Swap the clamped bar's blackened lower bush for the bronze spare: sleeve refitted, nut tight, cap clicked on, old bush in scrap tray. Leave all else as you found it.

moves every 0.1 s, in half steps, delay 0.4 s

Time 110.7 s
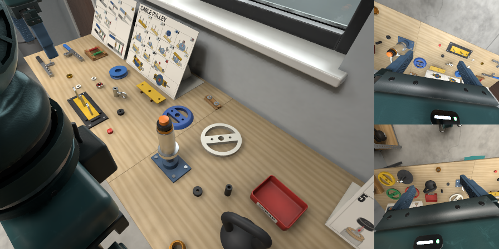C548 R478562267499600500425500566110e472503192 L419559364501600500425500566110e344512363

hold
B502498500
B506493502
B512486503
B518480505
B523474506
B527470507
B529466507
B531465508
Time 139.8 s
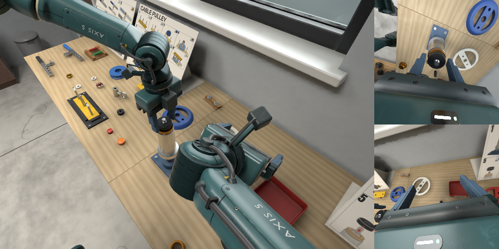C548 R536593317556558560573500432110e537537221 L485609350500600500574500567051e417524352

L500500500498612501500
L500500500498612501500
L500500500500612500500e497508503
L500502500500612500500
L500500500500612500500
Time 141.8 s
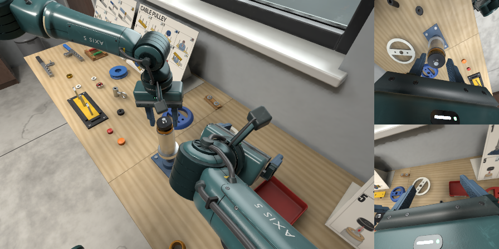C548 R536593317556558560573500432110e537537221 L485609350500600500401500516051e412537358

L500500500500534500500
hold
hold
hold
hold
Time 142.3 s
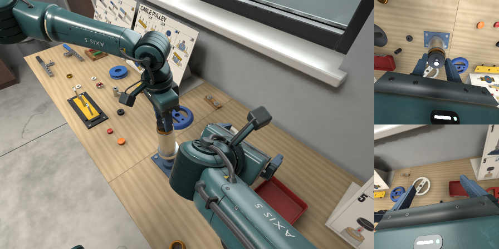C548 R536593317556558560573500432110e537537221 L485609350500600500451500587041e412539359

hold
L500500500500456500500e499488498
L500500500500410500500
L498500501500390500500
L498500501500388500500
L498500501501388502500
L498500501501388502500
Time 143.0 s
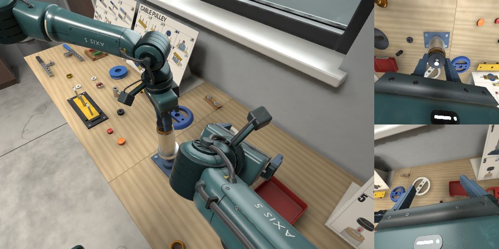C548 R536593317556558560573500432110e537537221 L485609350500600500445500584040e412539359

L498500501501388502500
L498500501501386502500
L498500501501388502500
L498500501501388502500e507486495
L498500501501388502500
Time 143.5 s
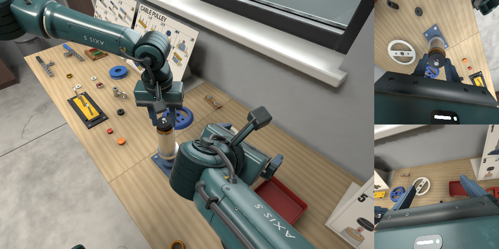C548 R536592317556558560573500432110e537537221 L485609350500600500400500509040e412537358

L498500501500388500500
L498500501500388500500
L498500501501386502500
L498500501501388502500e508486493
L498500501501388502500
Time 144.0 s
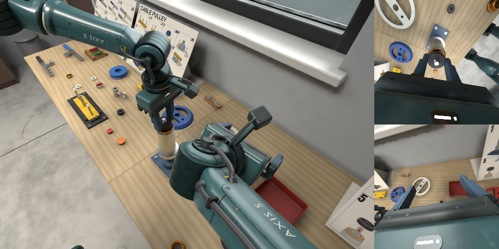C548 R536592317556557560573500432110e537537221 L485609350500600500448500415040e413534358

L498500501500388500500
L498500501500388500500
L498500501501388502500
L498500501501388502500e509482490
L498500501501388502500
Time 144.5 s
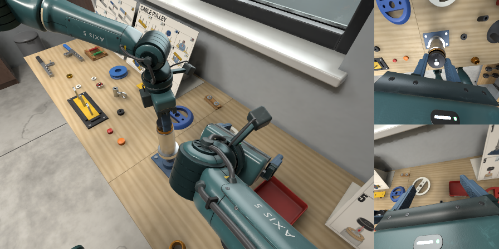C548 R536593317556558560573500432110e537537221 L485609350500600500544500410040e414531357

L498500501501388502500
L498500501501388502500
L498500501501388502500
L498500501501388502500
L498500501501394502511
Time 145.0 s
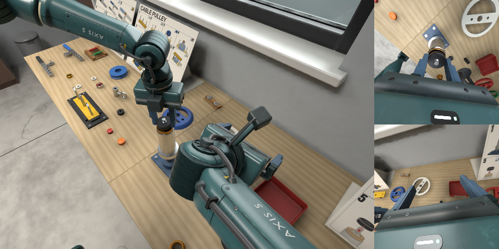C548 R536593317556558560573500432110e537537221 L485609350501600500598499480040e415527355

L498500501501428502500
L502500499500466500500
L502500499
hold
hold
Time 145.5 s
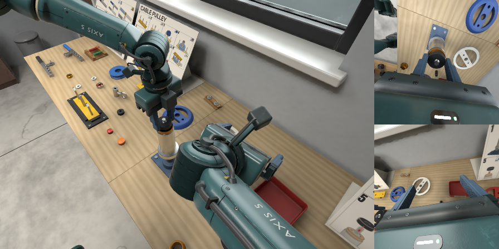C548 R536593317556558560573500432110e537537221 L485609350501600500569500572042e416523353

L500498500500546500500
L500500500500590500500e498510505
L500502500498610501500
L500500500500612500500
R500498500 L500500500500612500500
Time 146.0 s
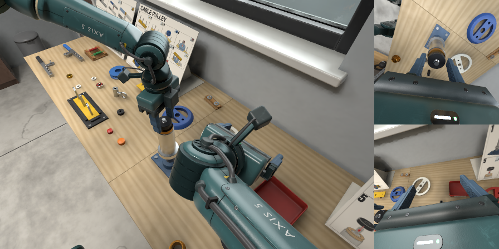C548 R536593317556558560573500432110e537537221 L485609350500600500550500587051e417523352

L499500498500612500500
L500500500500612500500
L500500500500612500500
L500502500500612500500
L500500500500612500500
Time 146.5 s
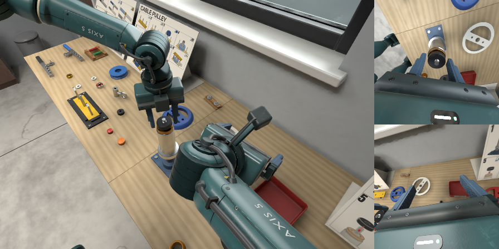C548 R536592317556558560573500432110e537537221 L485609350500600500599500513051e415526354

L500500500500612500500
L500500500498612501500
L500500500498612501500e499508503
L500500500500612500500
L500500500499612498500
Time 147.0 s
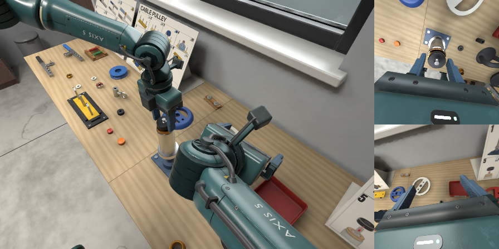C548 R536592317556558560573500432110e537537221 L485609350500600500564500423051e414531356

L500500500500612500500
L500500500500612500500
L500500500500612500500
L500500500498612501500
L500500500498612501500
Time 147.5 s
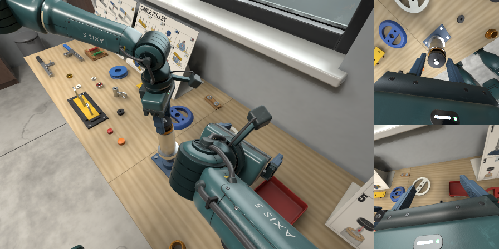C548 R536592317556558560573500432110e537537221 L485609350500600500469500405051e413534357

L500502500500612500500
L500502500500612500500e498504501
L500500500500612500500
L500498500500612500500
L500500500498612501500
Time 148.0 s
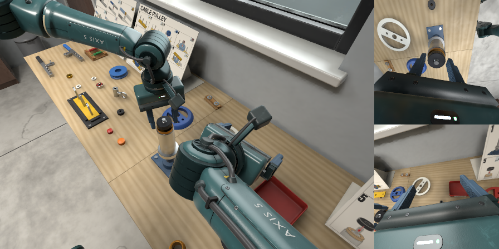C548 R536592317556558560573500432110e537537221 L485609350500600500403500476051e412537358

L500500500498606501480
L500500500500572500500
L500500500500534500500
hold
hold
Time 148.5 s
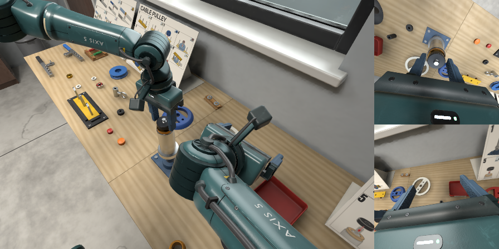C548 R536592317556558560573500432110e537537221 L485609350500600500428500570051e412539359

hold
L500500500500454500500
L500500500500410500500e499486498
L500500500502390499500
L500500500503388501500
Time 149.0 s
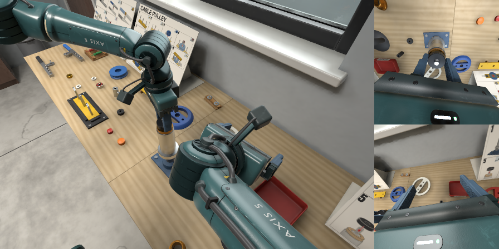C548 R536592317556558560573500432110e537537221 L485609350500600500455500589041e412539359

L498500501500388500500
L498500501500388500500
L498500501501388502500
L498500501501386502500
L498500501501388502500
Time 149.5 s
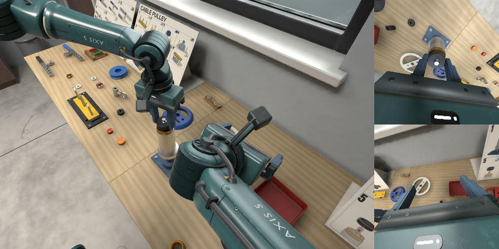C548 R536592317556558560573500432110e537537221 L485609349500600500408500538041e412537358

L498500501501388502500
L498500501501388502500e507486495
L498500501501386502500
L498500501501386502500
L498500501501388502500
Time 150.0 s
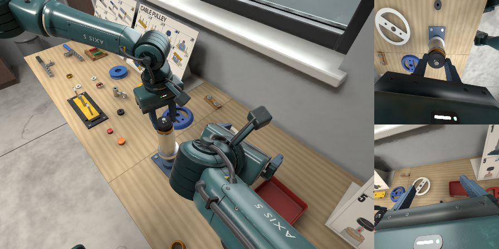C548 R536592317556558560573500432110e537537221 L485608349501600500418500442041e412536358

L498500501501388502500
L498500501501388502500e501482493
L497500499501388502500
L497500499501388502500
L497500499500388500500
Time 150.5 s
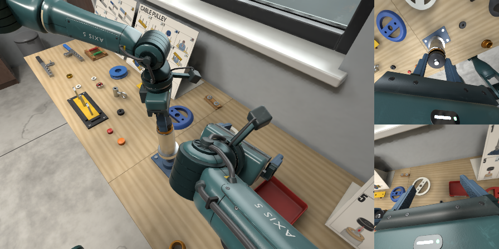C548 R536592317556558560573500432110e537537221 L485608350501600500496500400041e413533357

L497500499500388500500
L497500499501388502500
L497500499501388502500e508480488
L497500499500388500500
L497500499500388500500
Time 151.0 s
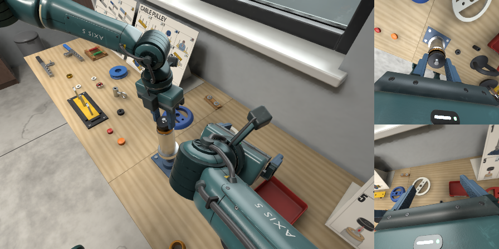C548 R536592317556558560573500432110e537537221 L485608350501600500588499452041e414529356

L499500498501388502500
L500500500501394502510
L500500500500428500500
L500500500500466500500
L500500500500490500500
